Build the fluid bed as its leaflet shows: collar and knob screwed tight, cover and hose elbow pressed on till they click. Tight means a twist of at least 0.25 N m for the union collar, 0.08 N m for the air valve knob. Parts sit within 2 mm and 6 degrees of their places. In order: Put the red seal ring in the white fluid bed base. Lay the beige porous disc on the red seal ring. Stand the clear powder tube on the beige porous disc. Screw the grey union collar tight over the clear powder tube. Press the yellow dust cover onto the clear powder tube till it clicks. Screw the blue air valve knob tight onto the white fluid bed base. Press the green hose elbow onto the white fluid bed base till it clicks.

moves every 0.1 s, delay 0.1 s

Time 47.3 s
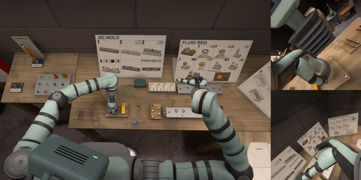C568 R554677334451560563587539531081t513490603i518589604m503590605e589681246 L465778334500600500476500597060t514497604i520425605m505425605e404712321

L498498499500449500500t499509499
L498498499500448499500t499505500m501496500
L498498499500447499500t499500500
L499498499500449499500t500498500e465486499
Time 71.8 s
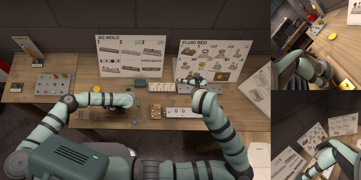C568 R554677334451560563587539531081t513490603i519589604m504590605e589681246 L465778334500600500600500497072t513503605i519418606m505418605e421711317

Ri502500500m502500500
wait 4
L499497499
L499487499
L498476499
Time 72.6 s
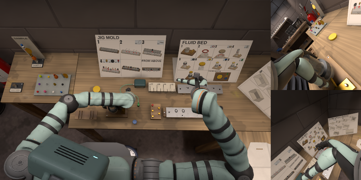C568 R554677334451560563587539531081t513490603i520589604m505590605e589681246 L465776334500600500600500497072t513503605i519418606m505418605e421710317

L499466499
L498460499501500500500e499461508
L493462498506501497500e491459509
L485468498511501495500
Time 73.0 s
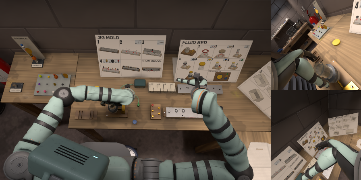C568 R554678334451560563587539531081t513490603i520589604m505590605e589681246 L464761334503600505600498496072t513503605i519418606m505418605e418694321

L470474498514501494500
L455480498515502493500
L448485499515502494500
L446490500515501496500
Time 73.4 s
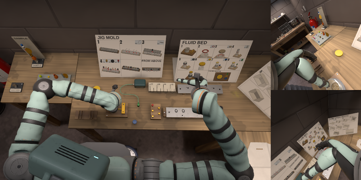C568 R554677334451560563587539531081t513490603i520589604m505590605e589681246 L447752334513595527599489492072t513503605i519418606m505418605e397684325

L446493500514501498500
L446494499513501499500e453496493
L447496499508500503500e455497491
L447497500504499507500e460496489
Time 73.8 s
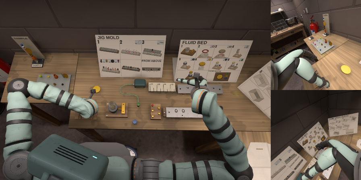C568 R554677334451560563587539531081t513490603i520589604m505590605e589681245 L424749335515589544599489488072t513503605i519418606m505418605e376681322

L446497501502499509500
L446498502501500509500
L446499502501500509500
L446499501500499509500
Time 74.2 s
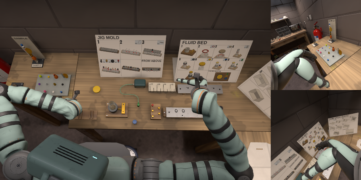C568 R554677334451560563587539531081t513490603i520589604m505590605e589681245 L400748336504589546599502488072t513503605i519418606m505418605e357680314

L447499501500499510500
L447500501500500509500
L447500501500500509500e463506466
L447501500500499509500e465506465
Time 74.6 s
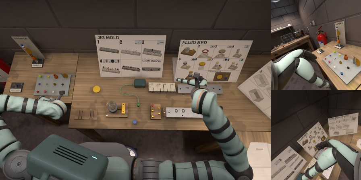C568 R554677334451560563587539531081t513490603i520589604m505590605e589681245 L377749336492589545598515488072t513503605i519418606m505418605e340681300

L447501501498499509500
L448500502497500509500
L450501502497500507500
L453501501497500506500
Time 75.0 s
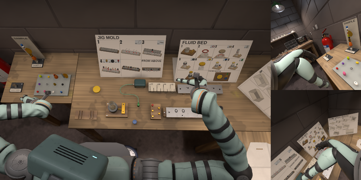C568 R554677334451560563587539531081t513490603i520589604m505590605e589681246 L353750337481589541596526488072t513503605i519418606m505418605e329681285

L460500500498501505500
L469501500500501504500
L478501500502501504500
L485499499503502504500
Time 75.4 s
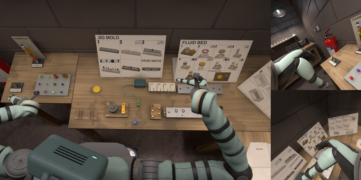C568 R554677333451560563587539531081t513490603i520589604m505590605e589681246 L339751337475588540593533486072t513503605i519418606m505418605e325680276

L492499499
L498499499
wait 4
L501498499
hold
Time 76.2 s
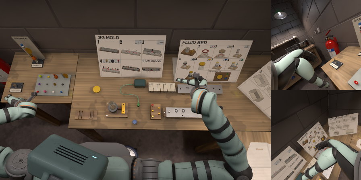C568 R554677334451560563587539531081t513490603i520589604m505590605e589681246 L337751337474587542593535485072t513503605i519418606m505418605e325680275

hold
hold
hold
R499500500501500504500 L500499499
R497504503502500510500
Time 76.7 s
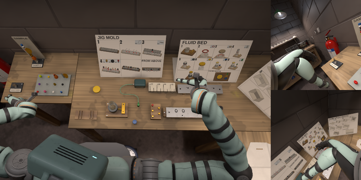C568 R553678334449559563586541531081t513490603i520589604m505590605e589682246 L337751337474587542593535485072t513503605i519418606m505418605e325680275

R495507507502501518500
R492509510503501526500e502522503
R488511513504501534500e502529502
R484510516503501542500e500535506
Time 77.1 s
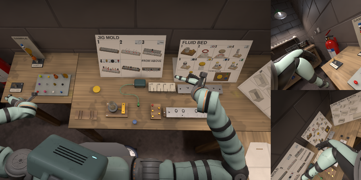C568 R549681339432533566565569532081t513490603i520589604m505590605e590691247 L337750337474587542593535486072t513503605i519418606m505418605e325680275

R479508519501501552500e498544509
R475504522498502561500e494549514
R474500524494501569500e489552518
R473496527489499577500e483554523
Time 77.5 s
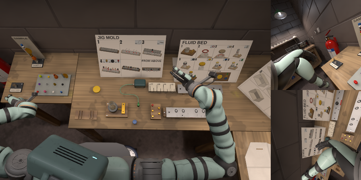C568 R538682349433471568486595527081t513490603i520589604m505590605e587711253 L337750337474587542593535485072t513503605i519418606m505418605e325680275

R474496531482497583500e476555528
R474499536475493587500e468553534
R470506541467488590500e460550539
R460517545460482590500e452545542
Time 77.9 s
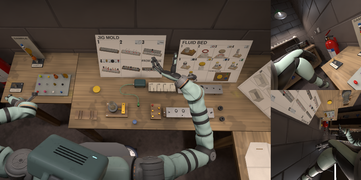C568 R528681366489448585401512495081t513490603i520589604m505590605e574733268 L337750337474587542593535485072t513503605i519418606m505418605e325680275

R444528547455477587500
R423538544450474582500
R399546535445473574500
R379555524442474559500e438506541
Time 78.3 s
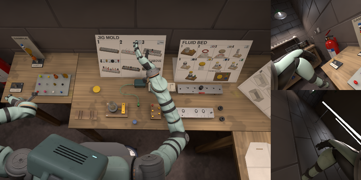C568 R495700386481513597463407505081t513490603i520589604m505590605e547747287 L337751337474587542593535485072t513503605i519418606m505418605e325680275

R373567512441478537500e446492541
R384577499445484514500e458480540
R405583487451489496500e467472538
R431581479457493485500e471469533
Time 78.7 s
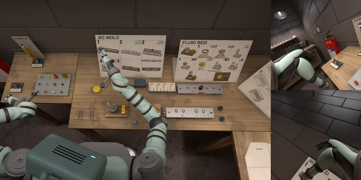C568 R443736386451569553481432571081t513490603i520589604m505590605e526741303 L336751337474587542593535486072t513503605i519418606m505418605e325680275

R456573474464497480500e473469528
R476562473470500478500e475470523
R491550477476502478500e477473519
R502537482482503480500e480477515
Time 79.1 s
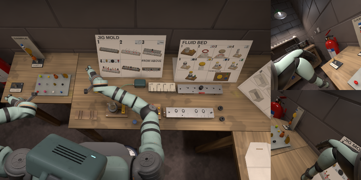C568 R430766374477596514467479592081t513490603i520589604m505590605e515729312 L337751337474587542593535485072t513503605i519418606m505418605e325679275

R507526487487504482500e483481511
R509517491491504486500e486485507
R507509494494502491500e490490504
R504503497497501495500e494494502
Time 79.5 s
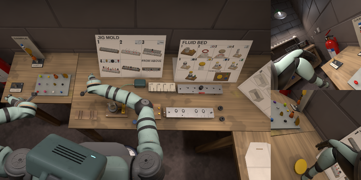C568 R434775370498600501470499595081t513490603i520589604m505590605e510723316 L337751337474587542593535485072t513503605i519418606m505418605e325679275

hold
hold
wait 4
R502497498
hold
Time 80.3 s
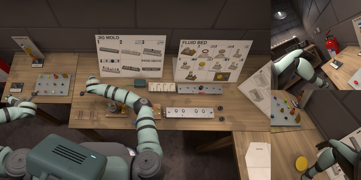C568 R434776370500600500470500595081t513490603i520589604m505590605e509723316 L337751337474587542593535485072t513503605i519418606m505418605e325680275

hold
R501509498t500501500i500497501m500499500
R502519498t500506501i500492501m500493500
R502524499t500509501i500493501m500488500
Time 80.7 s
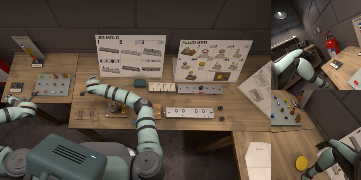C568 R435779369500600500470500595081t513491603i520587605m505589605e509725315 L337751337474587542593535485072t513503605i519418606m505418605e325680275

R501526499t500508501i500495500m500495500
R501524498501500501500t500506500i500496500m500495500
R501519498t500507501m500497500
R501513499t500501500i500499500m500498500
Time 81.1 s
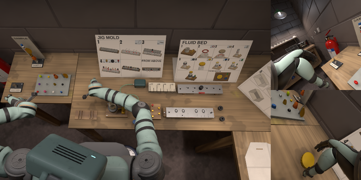C568 R435790369500600500470500596066t513500605i520579605m505580605e506730312 L337751337474587542593535485072t513503605i519418606m505418605e325680275

R501508499t500506500i500497500m500497500
R501504499t500499500i500499500m500499500
hold
Rm500501500
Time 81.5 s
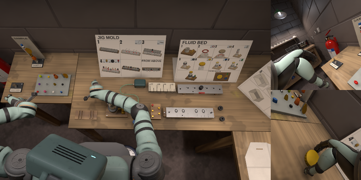C568 R435794369500600500470500596061t513503605i520577605m505577605e505731311 L337751337474587542593535485072t513503605i519418606m505418605e325680275

Rt500501500i500498500m500497500
Rt500503500i500496500m500495500
Ri500496500m500495500
Rt500503500i500496500m500495500
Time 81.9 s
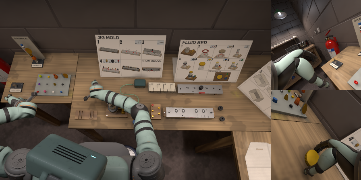C568 R435794369500600500470500596057t513504605i520574605m505573605e505731311 L337751337474587542593535485072t513503605i519418606m505418605e325680275

Rt500503500i500496500m500495500
Ri500496500m500495500
Rt500503500i500496500m500495500
Ri500495500m500495500
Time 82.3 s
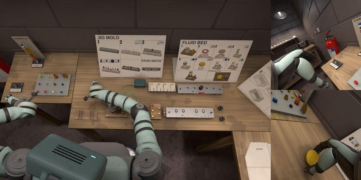C568 R435794369500600500470500596049t513507605i520569605m505567605e505731311 L337751337474587542593535485072t513503605i519418606m505418605e325680275

Rt500503500i500495500m500495500
Rt500498500i500495500m501500500
R501497499i500495500m500501500
R501491499t500505500i500498500m500497499
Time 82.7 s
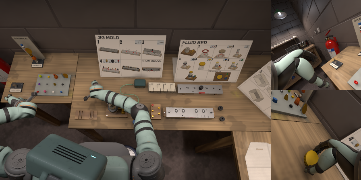C568 R435793369500600500470500596047t513505605i520564606m506565606e505730312 L337751337474587542593535485072t513503605i519418606m505418605e325680275

R501485499t501518498i500494499m499491498
R502482499t502529495i499489498m499487496
R501482499t502530494i499487497m500487496e504491505
R501488498t502530493i498484496m500484495
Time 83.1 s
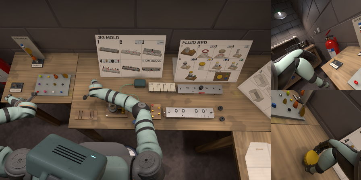C568 R435787369499600500470499596042t513509605i520564606m505564605e508728313 L337751337474587542593535485072t513503605i519418606m505418605e325680275

R501495499m500483495
hold
R501499499
R501497499
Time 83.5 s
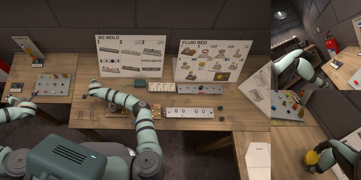C568 R435786369500600500470500596041t513509605i520563605m505563605e508727314 L337751337474587542593535485072t513503605i519418606m505418605e325680275

R503487497506500503500
R505476494513500507500
R509464488515499509500
R515456482514500509500
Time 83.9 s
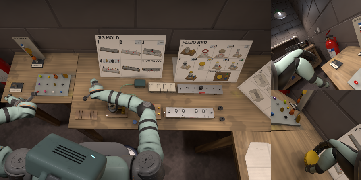C568 R436776367491598515471483594041t513509605i520563605m505563605e518729313 L337751337474587542593535485072t513503605i519418606m505418605e325680275

R522457475514500508500e540504491
R527463469513500507500e541505488
R530470464e538504486
R532477462500500499500e533501487
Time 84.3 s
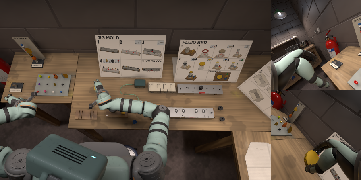C568 R447760355482593531473465590041t513509605i520563605m505563605e536731308 L337751337474587542593535485072t513503605i519418606m505418605e325680275

R532483462494500495500e526496491
R532490463488501491500e520493495
R528495469486501490500
R522500475486500490500
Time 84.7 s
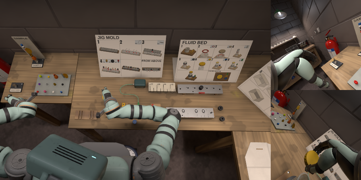C568 R461756340492598518471480594041t513509605i520563605m505563605e546729305 L337751337474587542593535486072t513503605i519418606m505418605e325679275

R514504483486500490500
R508505491487500492500
R503503496492500495500
hold
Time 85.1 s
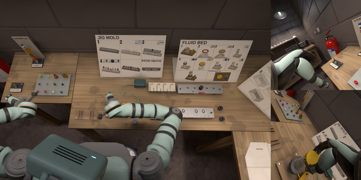C568 R465758335503600502470499595041t513509605i520563605m505563605e545726306 L337751337474587542593535485072t513503605i519418606m505418605e325680275

hold
hold
hold
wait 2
R501502499
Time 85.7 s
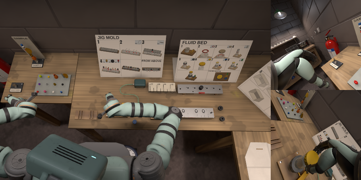C568 R465758334503600501470500595041t513509605i520562605m505563605e545726307 L337751337474587542593535485072t513503605i519418606m505418605e325679275

R500506499
R500507499
R501506499
R501506499
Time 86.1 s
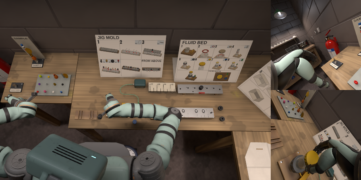C568 R465761335503600501470500595041t513509605i520562605m505563605e545728306 L337751337474587542593535485072t513503605i519418606m505418605e325680275

R501505499
R501502499
hold
hold
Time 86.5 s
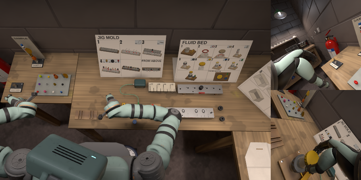C568 R465763335503600501470500595041t513509605i520562605m505563605e545729305 L337751337474587542593535485072t513503605i519418606m505418605e325679275

R501501499
R501504499t500530493
R501505499
R501504499
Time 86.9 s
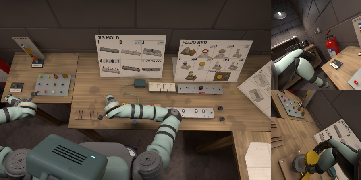C568 R465765335503600501470500595041t513509605i520562605m505563605e545730304 L337751337474587542593535485072t513503605i519418606m505418605e325679275

hold
hold
hold
R502499499
R502497499
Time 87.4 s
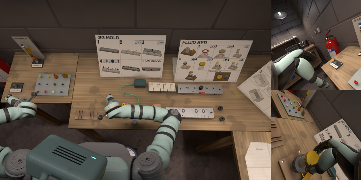C568 R465765335503600501470500595041t513509605i520562605m505563605e545730304 L337751337474587542593535485072t513503605i519418606m505418605e325680275

hold
hold
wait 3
R502498499500499500500t500516498i499493499m500492498
R502497499500498500500t500501500i500500501m500499500
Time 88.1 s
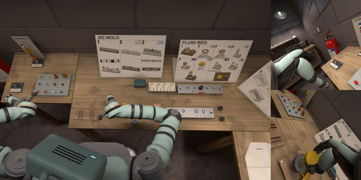C568 R465765335503600501470500595041t513508605i520562605m505563605e545730304 L337751337474587542593535485072t513503605i519418606m505418605e325679275

R501497498500498500500t500499500i500501500m500501500
R501496498500498500500t499499500i500501500m500501500
R501496499500498500500t499498500i500501500m500502500
R501496499500498500500t500498500i500502500m500502500
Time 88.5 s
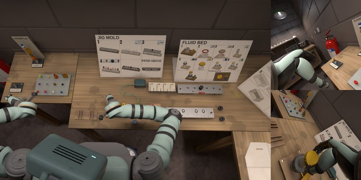C568 R465764335503600501467500594046t513506605i520565606m505565606e546729305 L337751337474587542593535485072t513503605i519418606m505418605e325679275

Rt500494499i500509499m500510499
Rt500494500i500511500m500511500
Rt500497500
hold
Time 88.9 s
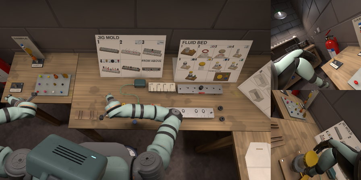C568 R465763335503600501465500594062t513500604i520575606m505575606e546729305 L337751337474587542593535485072t513503605i519418606m505418605e325679275

R501497499501499500500t500502500
R502491498503498502500
R505486496505498504500t500503500i500499499m500498499
R516488489508496505500t500508500i500493499m500492499
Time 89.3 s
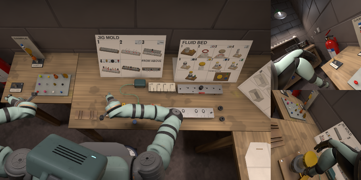C568 R465761334501600504464496593062t513502604i520576606m505577606e548728304 L337751337474587542593535485072t513503605i519418606m505418605e325679275

R527492482512493506500i500494500m500493500
R526497482510494505500t500509500i499497500m500496500
R521501485506496503500t500501500i500497500
R518503488505497502500t499500500i500498500m500498500e523494479
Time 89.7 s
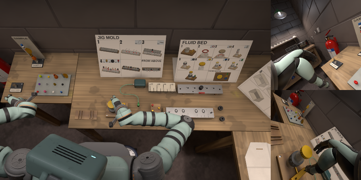C568 R475759329493598518457481588047t513510604i520570605m505570605e563727292 L337750337474587542593535485072t513503605i519418606m505418605e325679275

R515503488505497501500t500511499i500494500m500494499e520500476
R512503488505496501500t500502500i500498500m500498500e508537449
R512503488505496501500t500506500i500496500m500497500e486574417
R518507488504497500500t500497500i500499500m500500501e463580400
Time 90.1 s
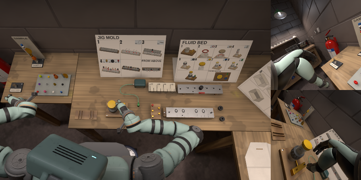C568 R480760324489596524452473584039t513515604i520566605m505566605e566742269 L337751338474587542593535485072t513503605i519418606m505418605e325679275

R523511488504499499500t500498500e441567397
R523512488504499499500e421550405
R521514487504498498500e418530423
R522524486500497496500e463506450
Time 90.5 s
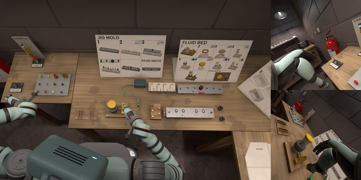C568 R490765319488595529449469580040t513513604i520565605m505566606e537764230 L337750337474587542593535486072t513503605i519418606m505418605e325680275

R524533487495495496500e509490473
R520534491493493498500e522488488
R512530494494492500500e520491498
R506521497495492501500e518494505
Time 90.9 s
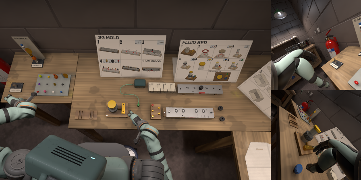C568 R498779314490597522441476577040t513513604i520565605m505566606e544760222 L337751337474587542593535485072t513503605i519418606m505418605e325680275

R503513499495493502500e516495509
R501506500497496502500
hold
hold
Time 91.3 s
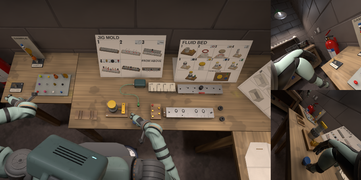C568 R499784314486598516435479573040t513513604i520565605m505566606e548759225 L337751337474587542593535485072t513503605i519418606m505418605e325680275

hold
hold
R499505499500499500500
R497511499
R498512499
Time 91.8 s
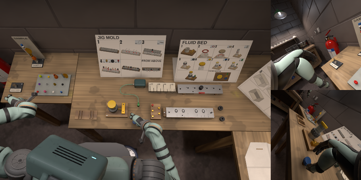C568 R498786314486598516434479572040t513513604i520565605m505566606e547759225 L337751337474587542593535485072t513503605i519418606m505418605e325680275

R499511499
R500509499
R501505499
R501502499
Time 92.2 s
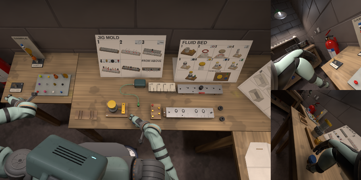C568 R498791314486598516434479572040t513513604i520565605m505566606e546759224 L337751337474587542593535485072t513503605i519418606m505418605e325680275

hold
hold
Rt500503500i500498500m500497499
Rt500505500i500495500m500494499
Rm500495500
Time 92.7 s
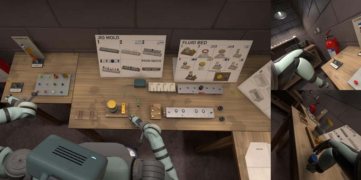C568 R498791314486598515434479572035t513515604i520563605m505563605e546759224 L337751337474587542593535485072t513503605i519418606m505418605e325680275

Rt500504500i500495500m500496500
Rt500504500i500495500m500496500
Rt500504500i500495500m500495500
Rt500504500i500495500m500495500
